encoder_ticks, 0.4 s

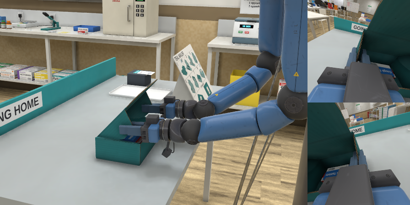R joints -35 -13 81 -104 -46 117, 491 -121 119, 98 -17 -9, -18 -98 -4, 7. L joints -24 -12 80 -134 -24 140, 521 91 119, 99 -12 -8, -12 -99 3, 18. Torso joints 771. Base. Camera 274 1101 546, 14 -94 -31, -99 -16 2
1652,1898,2973,863,1521,3384,7,1775,1912,2955,524,1774,3639,18,771,0,0,2048

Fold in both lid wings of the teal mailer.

1650,1899,2970,859,1516,3387,0,1759,1851,3015,541,1772,3605,18,771,0,0,2048
